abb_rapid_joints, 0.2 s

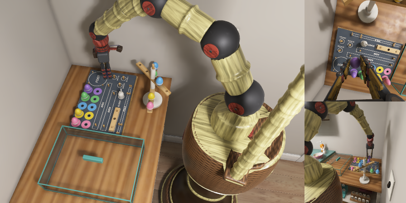R joints 15 37 31 70 0 43 -42, 677 -170 174, -1 0 -100, -46 89 1, 34. Torso joints 416. Base. Camera 147 593 1236, 19 -53 -83, -93 -35 1
MoveAbsJ [14.8,36.7,31.0,70.0,0.1,42.7,-42.3], vmax, fine, tool0;
g_MoveTo 33.7;
Set_torso [415.9];
Set_base [0.0,0.0,0.0];

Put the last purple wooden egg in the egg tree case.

MoveAbsJ [12.4,43.4,29.6,64.1,0.1,42.2,-39.3], vmax, fine, tool0;
g_MoveTo 23.9;
Set_base [0.2,0.0,0.0];
